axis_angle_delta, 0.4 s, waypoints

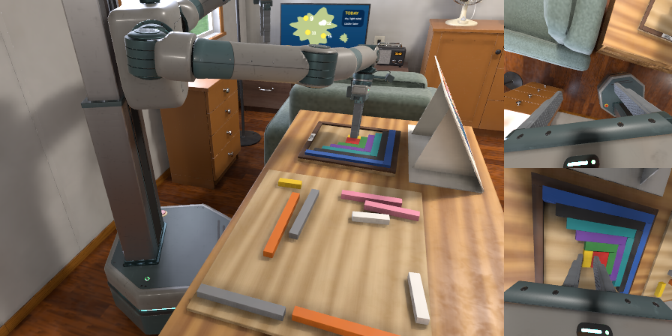R 696 -79 38, -11 -24 -96, -42 -87 27, 26. L 433 361 293, 0 0 -100, 0 -100 0, 128. Base. Camera 275 -1203 595, 5 86 -51, 100 -7 -3

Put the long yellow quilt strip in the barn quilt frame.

right position: -1.4 -1.0 3.0; rotation: 0.92 -0.37 0.14 3.8
left position: 0.0 0.0 0.0; rotation: 0.81 -0.58 0.01 0.1
base: 0.0 0.0 0.0
